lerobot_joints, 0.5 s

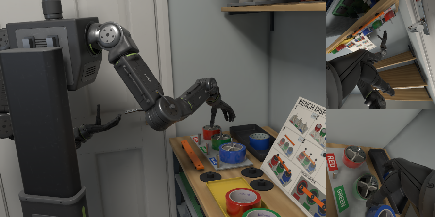R joints -18 32 29 105 27 -65 16, 379 -517 122, -1 0 -100, 87 -50 -1, 81, tips 13 -16 101, 18 94 101, 4 95 103, -11 95 99, -23 93 82. L joints -21 10 -36 92 137 -60 57, 251 -72 204, 28 -39 88, -1 91 41, 81, tips 13 10 103, 18 -89 104, 3 -90 105, -11 -90 102, -24 -88 86. Torso joints 919. Base. Camera -1088 -736 607, 92 29 -27, 28 -96 -7
{"right_j1.pos": -18.5, "right_j2.pos": 31.7, "right_j3.pos": 29.3, "right_j4.pos": 105.3, "right_j5.pos": 27.1, "right_j6.pos": -65.0, "right_j7.pos": 15.8, "right_grip.pos": 100, "right_thumb_x.pos": 12.6, "right_thumb_y.pos": -15.8, "right_thumb_z.pos": 101.0, "right_index_x.pos": 17.9, "right_index_y.pos": 93.6, "right_index_z.pos": 101.5, "right_middle_x.pos": 3.6, "right_middle_y.pos": 94.8, "right_middle_z.pos": 102.8, "right_ring_x.pos": -10.6, "right_ring_y.pos": 95.4, "right_ring_z.pos": 99.2, "right_little_x.pos": -23.4, "right_little_y.pos": 92.7, "right_little_z.pos": 82.3, "left_j1.pos": -20.7, "left_j2.pos": 10.3, "left_j3.pos": -35.6, "left_j4.pos": 91.7, "left_j5.pos": 137.4, "left_j6.pos": -59.6, "left_j7.pos": 56.8, "left_grip.pos": 100, "left_thumb_x.pos": 12.6, "left_thumb_y.pos": 10.5, "left_thumb_z.pos": 103.3, "left_index_x.pos": 17.7, "left_index_y.pos": -89.1, "left_index_z.pos": 104.2, "left_middle_x.pos": 3.3, "left_middle_y.pos": -89.6, "left_middle_z.pos": 105.2, "left_ring_x.pos": -10.5, "left_ring_y.pos": -90.1, "left_ring_z.pos": 102.1, "left_little_x.pos": -23.6, "left_little_y.pos": -87.9, "left_little_z.pos": 85.7, "t1.pos": 918.9, "forward.pos": 0.0, "left.pos": 0.0, "turn_left.pos": 0.0}

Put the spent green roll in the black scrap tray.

{"right_j1.pos": -18.0, "right_j2.pos": 30.1, "right_j3.pos": 27.5, "right_j4.pos": 101.4, "right_j5.pos": 25.7, "right_j6.pos": -60.6, "right_j7.pos": 14.8, "right_grip.pos": 100, "right_thumb_x.pos": 12.7, "right_thumb_y.pos": -15.9, "right_thumb_z.pos": 101.0, "right_index_x.pos": 18.1, "right_index_y.pos": 93.2, "right_index_z.pos": 101.6, "right_middle_x.pos": 3.6, "right_middle_y.pos": 95.1, "right_middle_z.pos": 102.7, "right_ring_x.pos": -10.6, "right_ring_y.pos": 95.5, "right_ring_z.pos": 99.6, "right_little_x.pos": -23.5, "right_little_y.pos": 93.0, "right_little_z.pos": 82.7, "left_j1.pos": -20.7, "left_j2.pos": 10.3, "left_j3.pos": -35.6, "left_j4.pos": 91.7, "left_j5.pos": 137.4, "left_j6.pos": -59.6, "left_j7.pos": 56.8, "left_grip.pos": 100, "left_thumb_x.pos": 12.6, "left_thumb_y.pos": 10.3, "left_thumb_z.pos": 103.3, "left_index_x.pos": 17.7, "left_index_y.pos": -89.1, "left_index_z.pos": 104.2, "left_middle_x.pos": 3.3, "left_middle_y.pos": -89.6, "left_middle_z.pos": 105.2, "left_ring_x.pos": -10.5, "left_ring_y.pos": -90.1, "left_ring_z.pos": 102.1, "left_little_x.pos": -23.7, "left_little_y.pos": -87.9, "left_little_z.pos": 85.7, "t1.pos": 918.8, "forward.pos": 0.0, "left.pos": 0.1, "turn_left.pos": 0.0}
